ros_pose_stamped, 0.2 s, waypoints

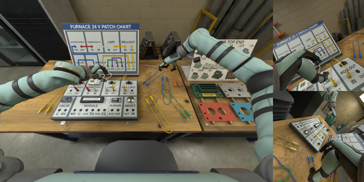R 541 -180 193, 0 0 -100, 0 100 0, 36, tips 13 6 94, 13 72 95, 5 37 63. L 479 173 207, 18 -35 -92, -98 -6 -17, 37, tips 13 -15 104, 20 -64 105, 5 -64 105. Base. Head 0 49. Camera 119 1 571, 58 0 -81, 0 -100 0
right_pose: {position: {x: 0.5410, y: -0.1801, z: 0.1927}, orientation: {x: 0.001, y: 1.000, z: 0.002, w: 0.000}}
right_gripper: {position: 0.0357}
right_thumb: {thumb_x: 0.0129, thumb_y: 0.0062, thumb_z: 0.0941}
right_index: {index_x: 0.0126, index_y: 0.0725, index_z: 0.0953}
right_middle: {middle_x: 0.0051, middle_y: 0.0365, middle_z: 0.0625}
left_pose: {position: {x: 0.4793, y: 0.1733, z: 0.2069}, orientation: {x: 0.703, y: -0.682, z: 0.192, w: 0.065}}
left_gripper: {position: 0.0369}
left_thumb: {thumb_x: 0.0126, thumb_y: -0.0145, thumb_z: 0.1044}
left_index: {index_x: 0.0197, index_y: -0.0640, index_z: 0.1054}
left_middle: {middle_x: 0.0055, middle_y: -0.0640, middle_z: 0.1052}
base: {forward: 0.0000, left: 0.0000, turn_left: 0.000}
head: {pan: 0.000, tilt: 0.851}

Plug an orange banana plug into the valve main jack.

right_pose: {position: {x: 0.5413, y: -0.1803, z: 0.1926}, orientation: {x: 0.001, y: 1.000, z: 0.002, w: 0.000}}
right_gripper: {position: 0.0355}
right_thumb: {thumb_x: 0.0130, thumb_y: 0.0060, thumb_z: 0.0941}
right_index: {index_x: 0.0131, index_y: 0.0724, index_z: 0.0946}
right_middle: {middle_x: 0.0051, middle_y: 0.0365, middle_z: 0.0629}
left_pose: {position: {x: 0.4796, y: 0.1729, z: 0.2068}, orientation: {x: 0.703, y: -0.682, z: 0.192, w: 0.065}}
left_gripper: {position: 0.0371}
left_thumb: {thumb_x: 0.0128, thumb_y: -0.0144, thumb_z: 0.1044}
left_index: {index_x: 0.0198, index_y: -0.0634, index_z: 0.1053}
left_middle: {middle_x: 0.0055, middle_y: -0.0639, middle_z: 0.1052}
base: {forward: 0.0152, left: -0.0552, turn_left: -0.001}
head: {pan: 0.001, tilt: 0.849}
